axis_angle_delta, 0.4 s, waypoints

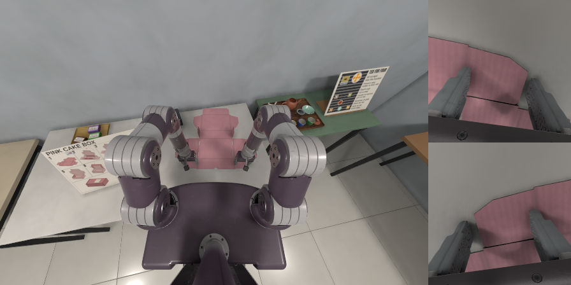R 351 -176 14, 0 5 -100, 1 100 5, 73. L 353 151 15, 0 -7 -100, 1 100 -7, 71. Base. Head 0 60. Camera 7 0 864, 50 0 -87, 0 -100 0

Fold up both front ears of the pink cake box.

right position: 0.0 1.2 0.4; rotation: 0.92 0.38 0.01 1.4; gripper: 7.0
left position: -0.1 -1.1 0.4; rotation: -0.87 0.43 0.25 0.7; gripper: 6.9
base: 0.0 0.1 0.0
